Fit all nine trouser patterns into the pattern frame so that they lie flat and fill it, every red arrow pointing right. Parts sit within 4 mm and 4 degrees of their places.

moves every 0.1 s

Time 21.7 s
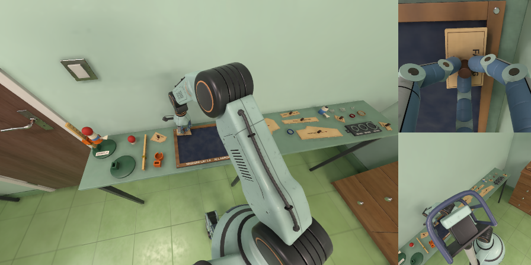C555 R477665375500600500537500593011t500487646i512506646m488506647e512548316

R500508500
R500504500
hold
hold
R499502500499500499500
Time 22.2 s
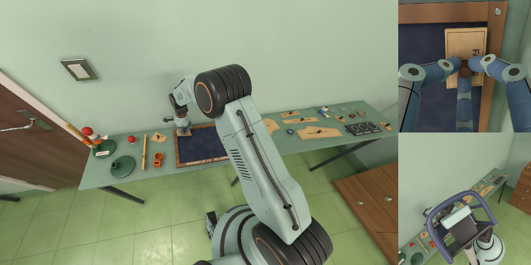C555 R477666375500600500537500593011t500487646i513506646m488506647e512549316

R499504500498501498500
R499506500
R500506500
R500506500
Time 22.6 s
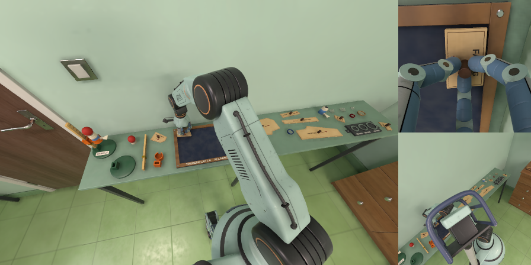C555 R477669375502600498538501593011t500487646i513506646m488506647e511551317

R500506500
R499504501
R498502501
R498502500
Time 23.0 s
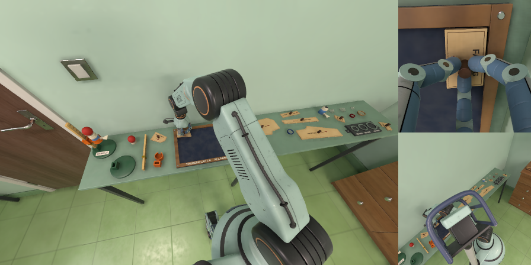C555 R476670375502600498538501593011t500487646i513506646m488506647e510553318

R499502500
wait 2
Rt500503499i497498499m503498499
Rt500501500i499499500m501499500
Rt500499500i501501500m499501500
Rt500497500i503502500m497502500
R500501500t500495500i504503500m495503500
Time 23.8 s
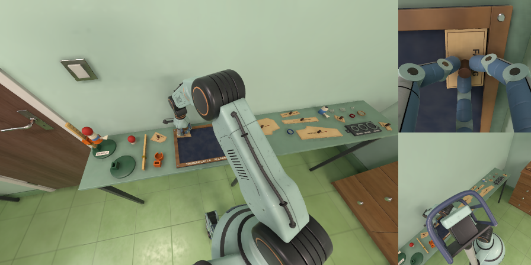C555 R476671375502600498538501593013t500485647i513507647m487507647e510553318

Rt500494500i505503500m494504500
hold
Rm498502500
R500499500
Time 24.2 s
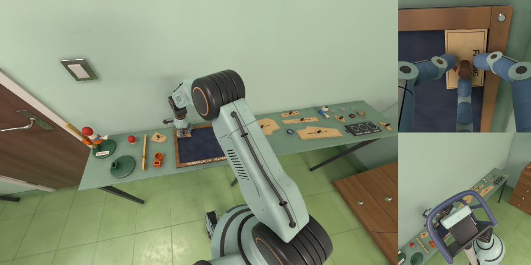C555 R476671375502600498538501593026t500479647i518510647m481511647e510553318

R500495500501500501500
R501490500502500502500t500494500i504503500m495502500
R504481500t500486500i512507500m488507500
R509473500t500487500i511507500
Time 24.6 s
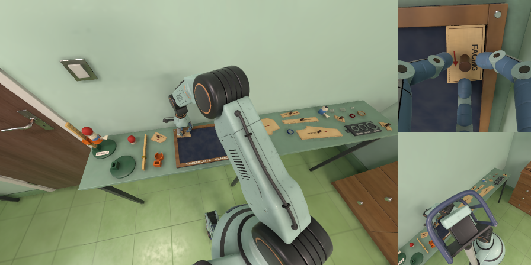C555 R477667375500600500538500593037t500473647i523513647m477513647e511549317

R521472502500499500500
R534477503500498500500
R548485505500497500500
R558492506500497500500
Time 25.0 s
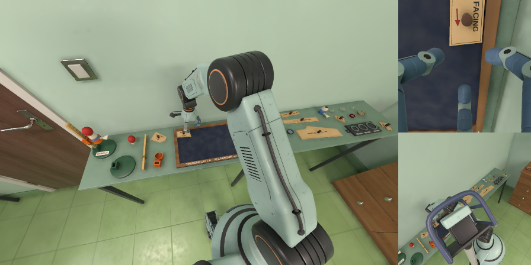C555 R491657376499600501535499594054t500465647i530518647m470518647e520540314

R562497506499497499500
R563500506499497499500
R562501506500497499500
R563500506500497499500
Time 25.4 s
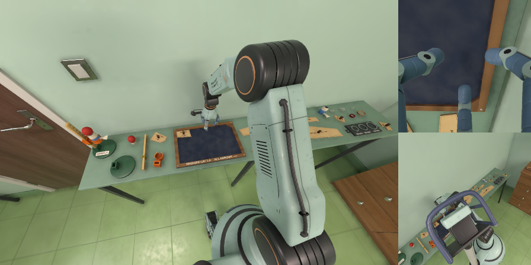C555 R518656378500600500531500595054t500465647i530518647m470518647e533536315

R563499507500497500500
R563500506500497500500
R563501506500497499500
R563500506500497499500
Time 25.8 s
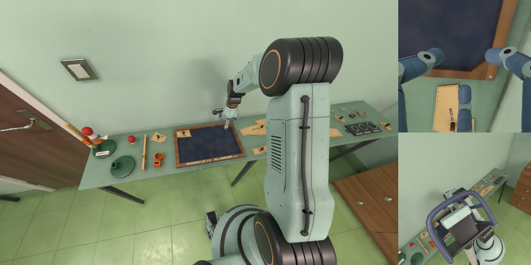C555 R542656380499600500527500596054t500465647i530518647m470518647e546535316

R562500507500496499500
R563500507500496499500
R563500506500497499500
R561500505500497499500
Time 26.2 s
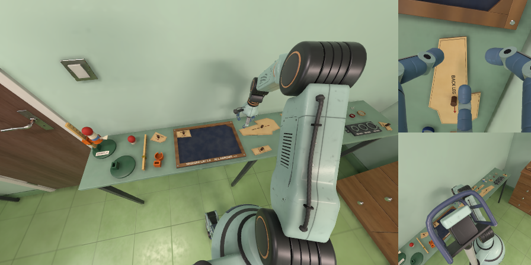C555 R573656383499600500521500598054t500465647i530518647m470518647e559538317

R555500506
R548501505501498499500
R533501503
R520500502500499500500
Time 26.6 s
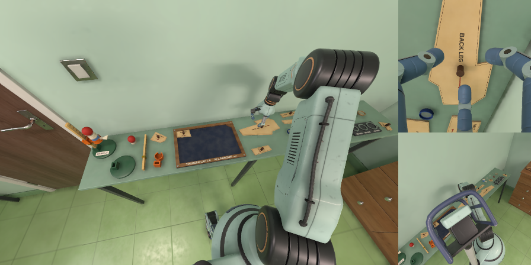C555 R594656385500600500518500598054t500465647i530518647m470518647e569542319

R509499501
hold
hold
hold
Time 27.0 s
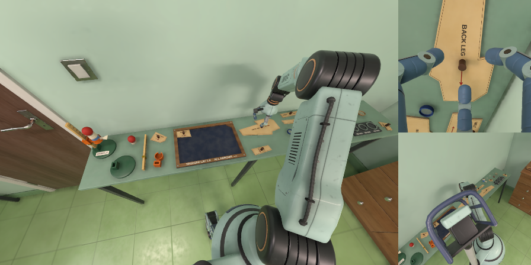C555 R596656385500600500517500598054t500465647i530518647m470518647e571542319

R505503502t500505500i495497500m505497500
R511506503
R518511505t500505500
R521516505t500504499i496498499m505497498
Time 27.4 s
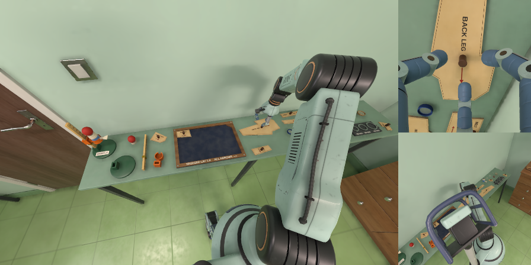C555 R601658386500600500517500598044t500470647i526515647m474515647e573545321

R516522504t500501500i499500500m501499500
R508524502i499500500
R502522501
R501518500t500501500m501500500
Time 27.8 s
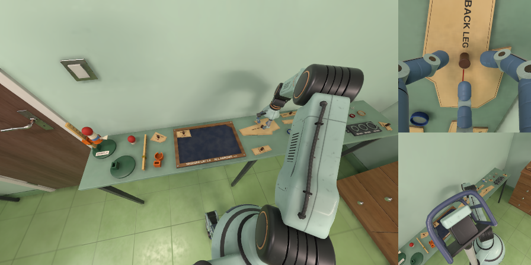C555 R605667387499600500517500598042t500471647i525515647m475514647e577553324

R500513500t500504499i496497499m505497498
R500508500t500503500i498498500m503499500
Rt500503499i496497499m504497499
Rt500499500i501500500m499500500
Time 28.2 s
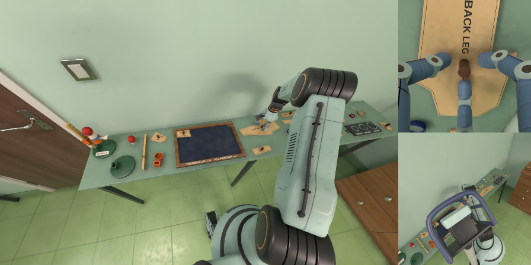C555 R605672387500600500517500598034t500474646i521512646m479512646e577555325

R500500500t500500501i500500501m499500500
Rt500500501i501501501
Rt500504500i496498500m503498500
R500501500t500505500
Rt500505500i495497500m504498501
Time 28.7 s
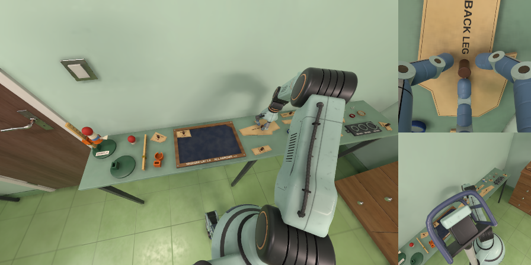C555 R605672387500600500517500598029t500478647i519511646m480511646e577555325

R500501500t500505500i496498500m504498500
Rt500505500i496498500m504498500
Rt500505500i496497500m505498500
Rt500505500i496497500m504498500
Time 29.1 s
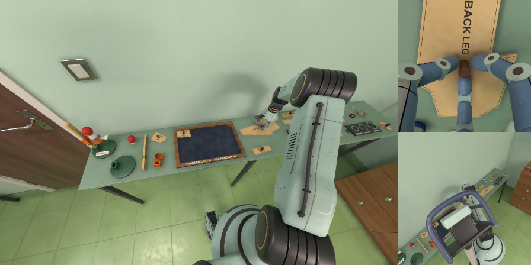C555 R605672387500600500517500598017t500484647i515508647m485509647e577555325

Rt500505500i496497500m504498500
R500501500t500505500i495498500m504497500
Rt500499500i497499500m504497500
R500500500t500502499i498499499m501499499
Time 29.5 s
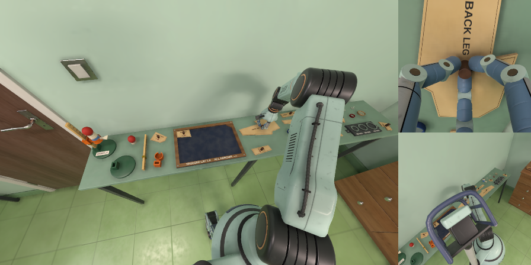C555 R605672387500600500517500598012t500486647i512507648m488507647e577555325

R500496500t500506497i494496496m505497496
R499490500t500509496i490494494m509495495
R497479499t500507497i492495496m507496496
R492470498m507496496
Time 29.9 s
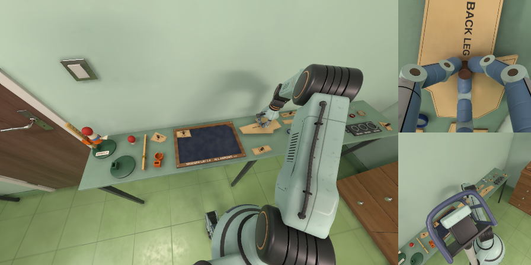C555 R604666387500600500517500598010t500488647i511507647m488507646e576552324

R480467496i492495496m508496496
R466468494500501500500t500507497i491494495m509495496
R452476492500503500500t500508496i490494494m510495495
R442486490499503500500
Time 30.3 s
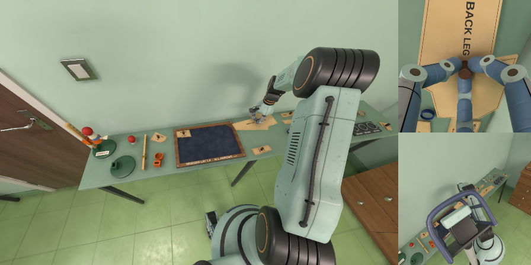C555 R588654384500600501520499598010t500488647i511506647m488507646e568540318

R438494488499502500500
R436498489500503500500
R436500488500503501500
R436500488499503501500
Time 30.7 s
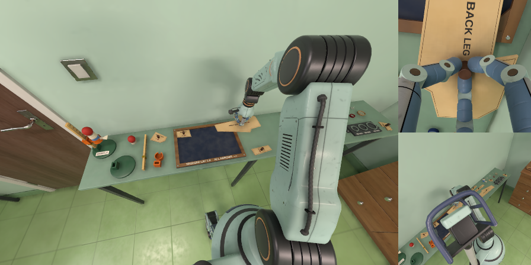C555 R560654379500600500524499597010t500488646i511506646m488507646e554534315

R437501489
R438504489500502501500
R444511490500503501500
R452517491
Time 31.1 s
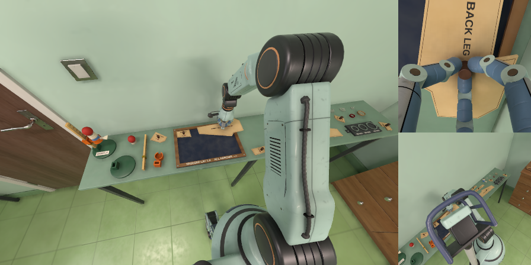C555 R534657375500600500528500596010t500488646i511506646m488507646e542533313

R467522494500501500500
R481523497500501500500
R492519498
R498511500
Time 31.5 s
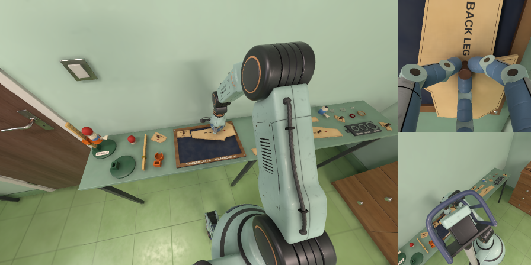C555 R527666374501600500529500596010t500488646i511506646m488507646e536538317

R500504500500500501500
hold
hold
R500500500
hold
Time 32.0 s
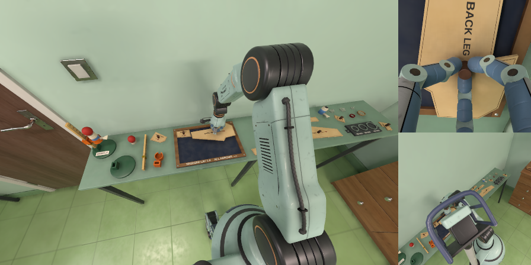C555 R526666374500600500529500596010t500488646i511506646m488507646e536538317

R500502499500499500500
R500505498
R500506499499499500500
R500505499
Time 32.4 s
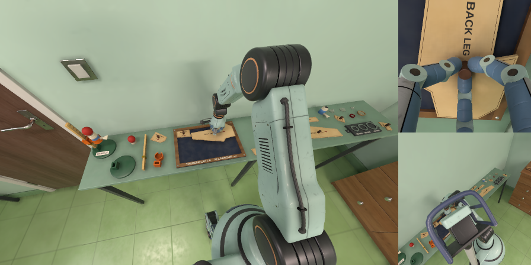C555 R526668374500600500527500596010t500488646i511506646m488507646e536539318

R501506500
R501506500
R500505500
R500503500
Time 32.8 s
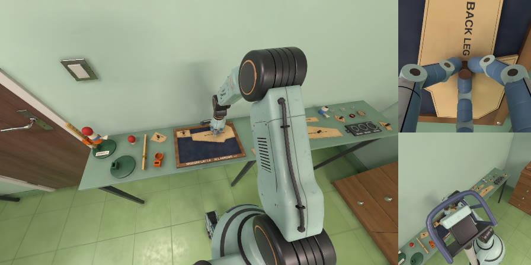C555 R527671373500600499527501596010t500488646i511506646m488507646e536541319

R500502500
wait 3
Rt500506497i493495496m508495496
R501500501t500502499i498498499m503498499
Rt500499500i501501500m499501500
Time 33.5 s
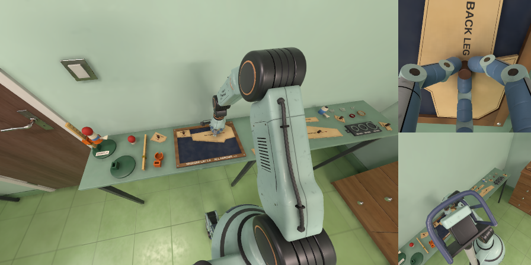C555 R527671374500600499527501596011t500487647i512506647m488507646e536541320

Rt500497500i502502500m497502500
R500501500t500495500i504503500m496503500
Rt500492500i506504500m494504500
Rt500494500i505503500m496502500
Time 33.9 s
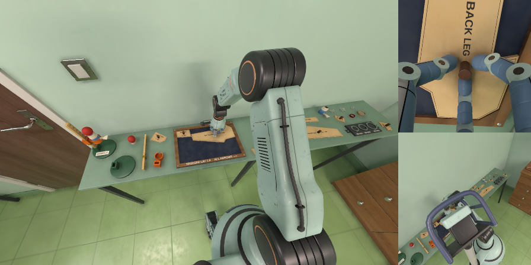C555 R527671374500600499527501596023t500480647i517510647m483510646e536541320

Rt500497500
R500499500i501500500
R500496500501500500500
R499491500t500494500i505503500m495503500
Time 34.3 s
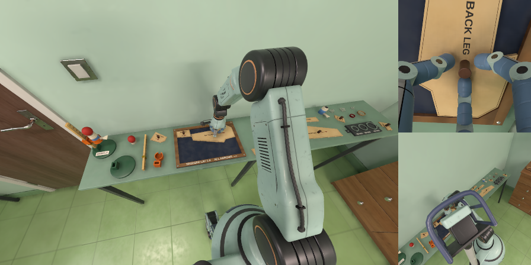C555 R527670374500600500527500596027t500478647i519511647m482511646e536541319

R497482500t500486500i512507500m488507500
R493475499
R483473497500501500500
R471476497500502500500
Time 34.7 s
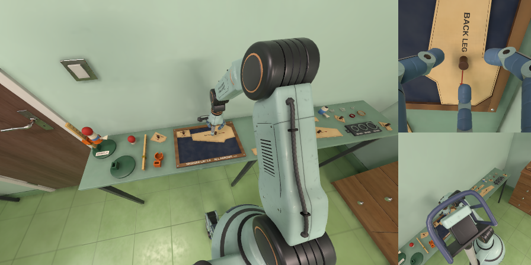C555 R523661373500600500528500596052t500465647i529517647m471517647e535535314

R457483496500503500500
R447491495499504500500
R442496495499504500500
R440499495500504500500
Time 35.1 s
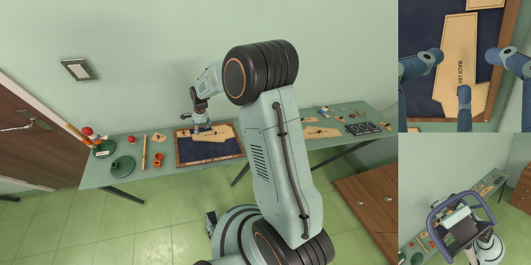C555 R498656371501600500534500594054t500465647i530518647m470517647e525535312

R440500494500505501500
R440500494500505501500
R439501494500504501500
R439501494500504500500
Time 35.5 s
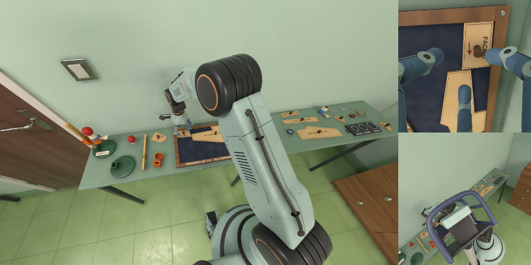C555 R472656369500600500540500592054t500465647i530518647m470517647e513541311

R439500494500504500500
R439500494500504501500
R440500495500504501500
R441500495500504501500
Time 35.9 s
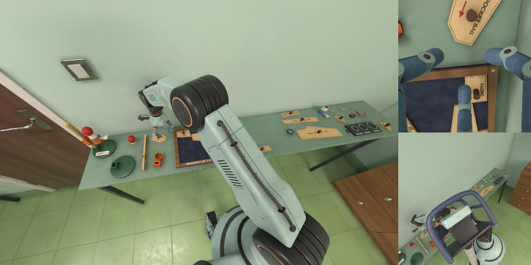C555 R445656367501600500546500589054t500465647i530518647m470517647e499552310

R447500495500504501500
R456500496500503501500
R469501497501502501500
R482501498
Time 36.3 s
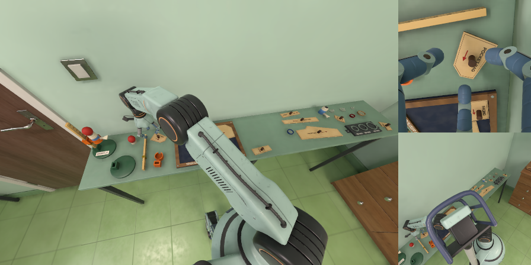C555 R429656366500600500550500587054t500465647i530518647m470518647e489565309

R492500499
R498500500500500500500
hold
hold
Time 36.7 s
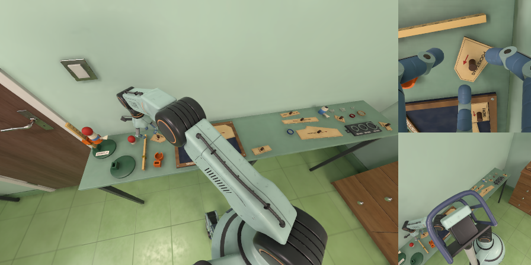C555 R427656365500600500550500587054t500465647i530518647m470518647e487566309

R505502503t500505500i496497500m504497500
R511505505
R518511507t500505500i496498500m504498500
R521516509t500503499i497498499m503498499
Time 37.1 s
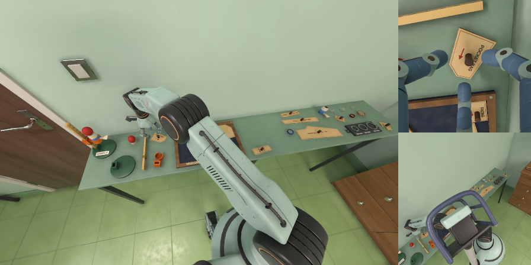C555 R433660368500600500550500587044t500470647i527515647m474515647e489565310

R516521507t500506498i492496497m507496497
R509523504t500502499i498499499m502499499
R503522501t500504499i495498499m505498499
R501518500t500501501i500500502m500500502
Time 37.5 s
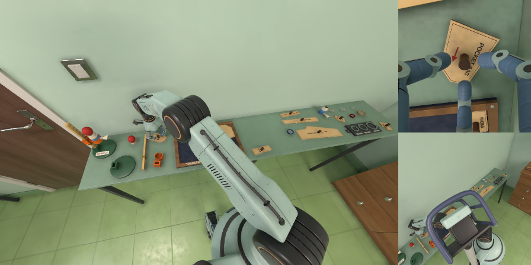C555 R436669369500600500550500587034t500474645i522513645m479513645e491568312

R500512500t500500501i499500501m500500501
R500508500i501500501m499500501
Rt500502500i497498499m503498499
R500501500t500499500i501500500m499500500
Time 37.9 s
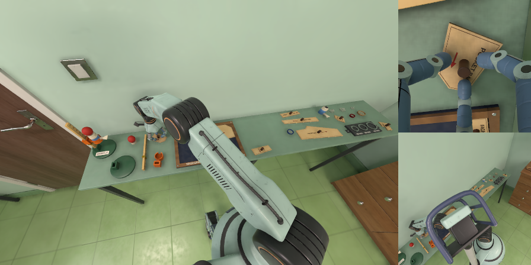C555 R436672369500600500550500587033t500475646i521512646m479512646e490570313

Rt500500501m499501501
hold
Rt500504501i497498501m503498501
Rt500506500i497498501m504497500
R499501499t500506499i496498500m505497499
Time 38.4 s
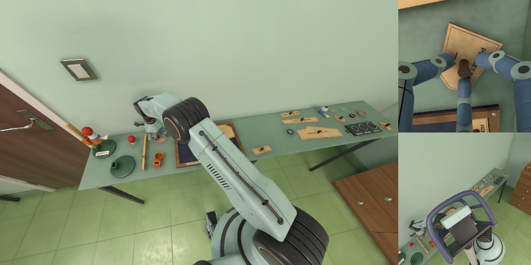C555 R436672369500600500550500587028t500479647i520511647m481511647e490570313

Rt500506500i495497500m505497500
Rt500505500i495497500m505498500
Rt500505500i495498500m504498500
Rt500506500i495497500m505497500
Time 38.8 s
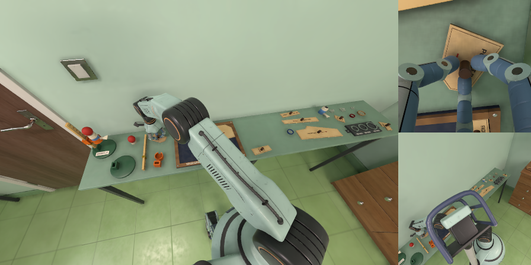C555 R436672369500600500550500587016t500485647i514508647m486508647e490570313

Rt500505500i495497500m505497500
Rt500505500i495497500m505497500
R500501500t500502498i497498498m503498498
R500501500t500505497i494496496m506496496
R500497500
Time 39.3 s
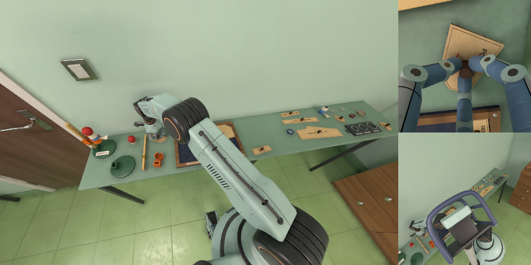C555 R436672369500600500550500587011t500488647i512507647m488507647e490570313

R501491500i494497497m506497497
R502482500
R505475499500498500500
R515471497500495500500
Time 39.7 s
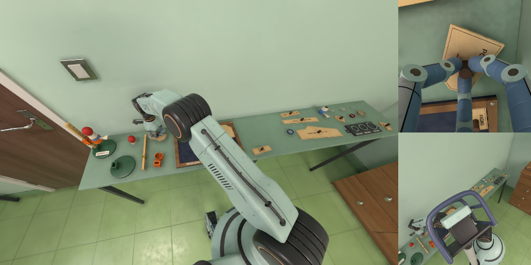C555 R437665369500600501549500587011t500488647i512507647m488507647e492565312

R527472495499491500500
R540478493499485500500
R550486491500481500500
R555495489500480500500
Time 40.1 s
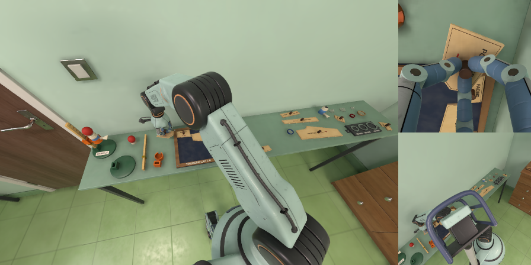C555 R453656366499600500530500596011t500488647i512507647m488507647e502548309

R556502489500480499500
R550510491500482499500
R539516492500485499500
R526520495500490499500
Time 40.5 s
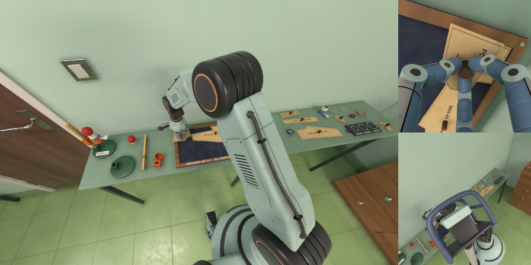C555 R474660361499600501503499600011t500488647i512507647m488507647e512539308

R514520497499494499500
R506516499
R501510500
hold
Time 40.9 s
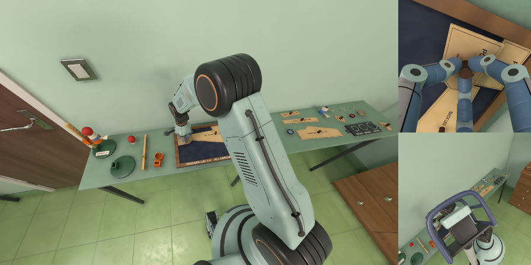C555 R478666360500600500498500600011t500488647i512507647m488507647e512541310

R500501500
hold
hold
R499502501501500500500
R498504502
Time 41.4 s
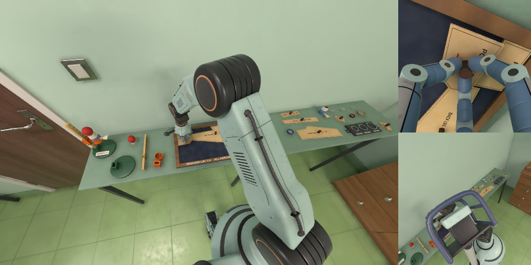C555 R478667361500600500498500600011t500488647i512507647m488507647e512541311

R499505501
R500505501
R500505501
R500506500
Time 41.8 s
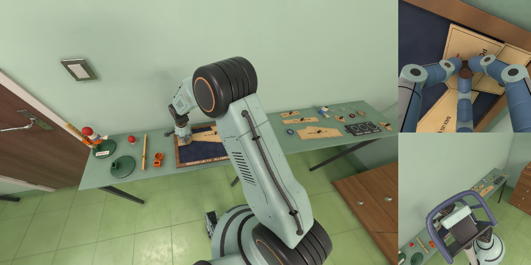C555 R478669361500600501498499600011t500488647i512507647m488507647e511543312

R499505500
R499503501
R499502501
hold
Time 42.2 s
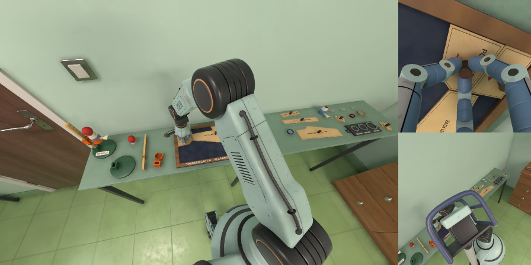C555 R478671361500600501498499600011t500488647i512507647m488507647e511544312

R500501500
Rm505496497
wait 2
Rt500502499i497499499m503498499
Rt500501500i500500501m501500500
Rt500498500i502501500m498501500
Rt500496500i504502500m496502500
Rt500491500i507504499m493504500
